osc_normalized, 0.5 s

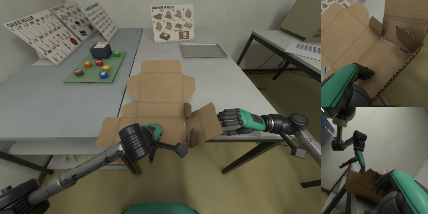R 429 -234 783, 10 70 -71, 11 70 71, 40, tips 15 19 124, 21 74 125, 4 75 125, -13 75 122, -27 77 109. L 386 19 741, -9 1 -100, -97 23 9, 96, tips 15 12 123, 20 -104 125, 3 -105 124, -13 -107 122, -28 -104 102. Base. Head 0 34. Camera 193 -1 1187, 66 0 -75, 0 -100 0

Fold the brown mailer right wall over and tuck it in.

[0.005, 0.246, 0.188, 0.000, 0.000, 0.000, 0.16, 0.000, 0.000, 0.000, 0.000, 0.000, 0.000, 0.000, 0.000, 0.000, 0.000, 0.000, 0.000, 0.000, 0.000, 0.000, 0.038, 0.114, 0.025, 0.038, 0.100, -0.518, -1.00, 0.000, 0.000, 0.000, 0.000, 0.000, 0.000, 0.004, -0.020, 0.006, 0.000, 0.000, 0.000, 0.000, 0.000, 0.000, 0.000, 0.000, 0.000, 0.000, 0.000]
